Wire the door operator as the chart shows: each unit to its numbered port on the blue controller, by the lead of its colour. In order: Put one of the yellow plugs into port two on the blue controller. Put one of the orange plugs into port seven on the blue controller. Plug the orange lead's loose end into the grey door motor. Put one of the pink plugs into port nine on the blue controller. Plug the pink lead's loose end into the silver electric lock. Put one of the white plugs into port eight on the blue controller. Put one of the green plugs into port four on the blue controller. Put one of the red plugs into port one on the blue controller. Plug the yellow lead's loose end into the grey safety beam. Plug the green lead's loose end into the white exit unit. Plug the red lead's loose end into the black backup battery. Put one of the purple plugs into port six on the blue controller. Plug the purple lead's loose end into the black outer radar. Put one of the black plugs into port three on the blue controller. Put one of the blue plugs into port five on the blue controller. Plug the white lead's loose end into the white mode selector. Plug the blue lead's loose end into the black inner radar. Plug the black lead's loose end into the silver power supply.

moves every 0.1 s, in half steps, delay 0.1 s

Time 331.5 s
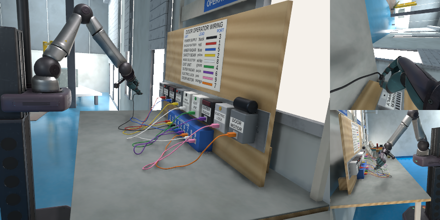C512 R466550636566569531457500590004t515532624i517557625m507545562r490543556l478541551e390447579

R613468556501532497500e522534536
R605488545e536544537
R580498529e535540531
R547502515
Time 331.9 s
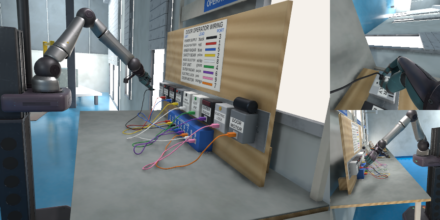C512 R484547644570568521470500596004t515532624i517557625m507545562r490543556l478541551e395452584

R518500504500500500500
hold
hold
R499500498
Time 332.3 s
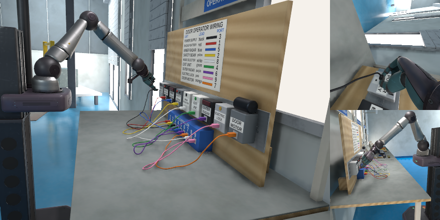C512 R486547645570569521470500596004t515532624i517557625m507545562r490543556l478541551e396454585

hold
hold
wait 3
R500518500499506503500
R502536504498512505500
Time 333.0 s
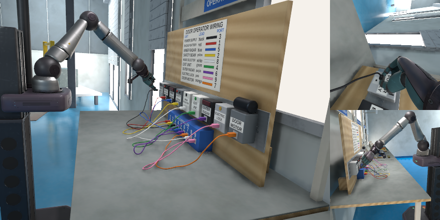C512 R487547645570569521471500596004t515532624i517557625m507545562r490543556l478541551e396454585

R507544508
R509538509
R509522504
R504510500
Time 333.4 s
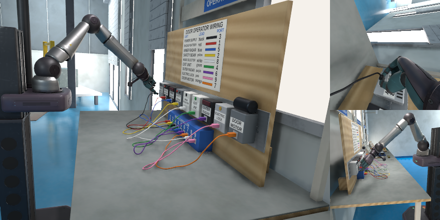C512 R488554647569570517475500597004t515532624i517557625m507545562r490543556l478541551e399458588

Rt504517495i502485494
hold
hold
hold
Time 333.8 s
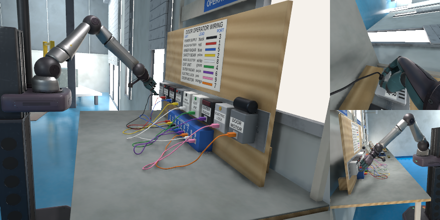C512 R488555647569570517475500597004t516532624i517557625m507545562r490543556l478541551e399458589

hold
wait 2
R501498497
R504498498500498500500
R506498499
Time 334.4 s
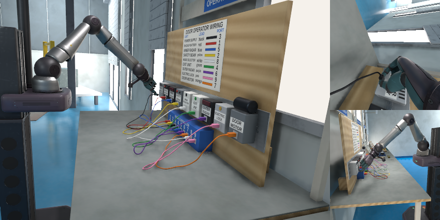C512 R488555647569570517475500597004t517532624i517557625m507545562r490543556l478541551e399459589

R509498500
R510498501
R511498503
R510498501t501517494
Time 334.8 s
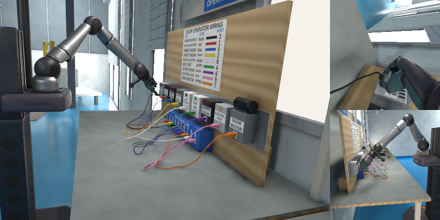C512 R490555647569570518474501597004t517532624i517557625m507545562r490543556l478541551e400460589

hold
hold
R505500497500500500500
hold
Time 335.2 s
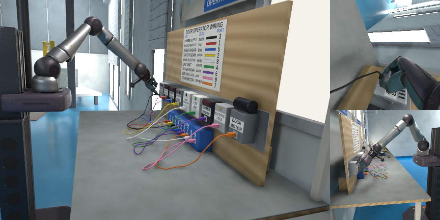C512 R490555648569571518474500597004t517532624i517557625m507545562r490543556l478541551e401460589

hold
hold
hold
Rt499516495i502484494
R505498497t499518494i502482493
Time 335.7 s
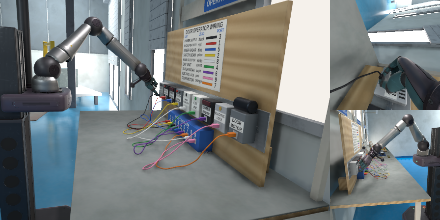C512 R490555648568571518474500597004t517532624i517557625m507545562r490543556l478541551e401460589

R509498495500494500500t501528488i505472486m500500501r500500501
R514496492499486503500t503534483i507466481
R520496491499486503500t503535483
R523496492i507466481r500500499
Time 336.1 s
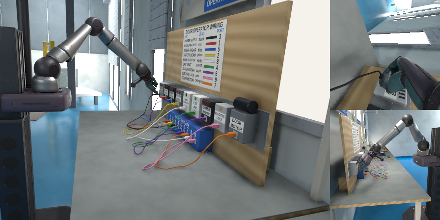C512 R491554647566572522468500595003t517533623i516557625m507545563r490543557l478541551e403461588

R524498494t502534484m500500499
R527500494
R527500494
hold
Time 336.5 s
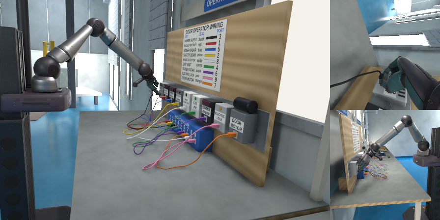C512 R492555647565572523466500594003t518534623i516558625m507545562r490543556l478541551e405462588

Ri507465480
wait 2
R504498495
R493498495
R491498496
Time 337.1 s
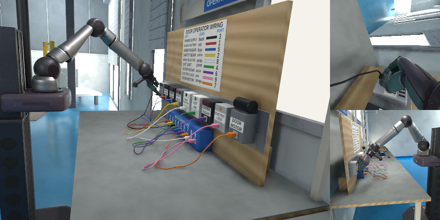C512 R492555647566572523467500594003t517534623i516558625m507545562r490543556l478541551e404461588

hold
hold
hold
Rt503526489i506472486
Rt501509497i502490497
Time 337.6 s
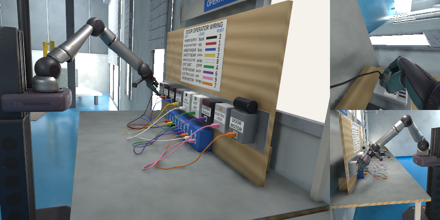C512 R492555647566572523467500594003t516533624i516558625m507545562r490543556l478541551e404461588

Rt500499500i500501500
Rt500497500i500503500
Rt500496500i499504500
Rt499492500i499509499m500499505r500498504l500500503
Rt499495500m500499504r500499504l500499503
